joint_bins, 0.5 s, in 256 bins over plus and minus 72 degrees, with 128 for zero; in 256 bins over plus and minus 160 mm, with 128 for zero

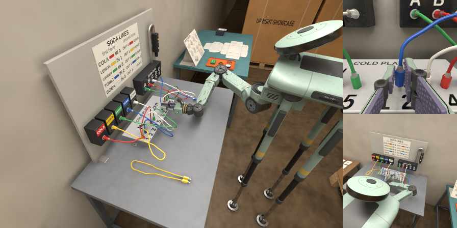R joints 34 96 -106 131 1 -83 -74, 775 223 104, 97 20 -15, 21 -98 0, 15. Torso joints 619. Base. Camera 181 1022 915, 41 -62 -66, -84 -55 -1

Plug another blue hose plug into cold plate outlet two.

130 128 128 123 128 135 128 1 127 128 128 128
